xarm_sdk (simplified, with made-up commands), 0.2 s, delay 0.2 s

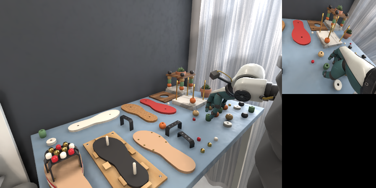R 359 -327 41, 23 20 -95, 64 -77 0, 29, tips 15 16 125, 15 76 125, 6 43 74, -10 40 66, -22 39 60. Base. Camera 133 293 346, 69 -64 -33, -69 -72 -4
arm.set_servo_cartesian([358.7, -327.1, 40.5, -179.9, -17.9, 39.9])
arm.set_gripper_position(254)
arm.move_thumb(14.7, 15.9, 124.7)
arm.move_index(15.1, 75.9, 125.3)
arm.move_middle(5.8, 43.2, 74.0)
arm.move_ring(-9.5, 40.0, 66.0)
arm.move_little(-21.7, 39.4, 59.5)
base.move(0.0, 0.0, 0.0)

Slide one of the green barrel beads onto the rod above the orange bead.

arm.set_servo_cartesian([358.4, -326.9, 22.6, -179.9, -17.9, 39.9])
arm.set_gripper_position(162)
arm.move_thumb(14.8, 23.2, 124.7)
arm.move_index(15.2, 67.9, 125.3)
arm.move_middle(5.8, 43.2, 74.1)
arm.move_ring(-9.6, 40.0, 65.5)
arm.move_little(-21.6, 39.4, 59.6)
